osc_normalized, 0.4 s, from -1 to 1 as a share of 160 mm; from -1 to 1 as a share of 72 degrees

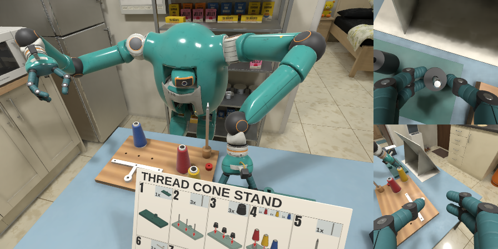R 556 -264 1128, 48 69 -53, 82 -57 0, 34, tips 0 -26 146, 12 25 147, -12 25 147. L 591 330 856, 43 14 -89, 29 -96 0, 29, tips 0 24 145, 12 -22 147, -12 -23 147. Base. Camera 962 313 1409, -75 -27 -60, -30 95 -4

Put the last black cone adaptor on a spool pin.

[0.000, 0.000, 0.000, 0.000, 0.000, 0.000, 0.46, 0.000, 0.000, 0.000, 0.000, 0.000, 0.000, 0.000, 0.000, 0.000, 0.003, 0.004, -0.020, 0.000, 0.000, 0.000, 0.77, 0.000, 0.011, 0.005, 0.000, 0.000, 0.000, 0.000, -0.013, 0.000, 0.000, 0.000, 0.000]
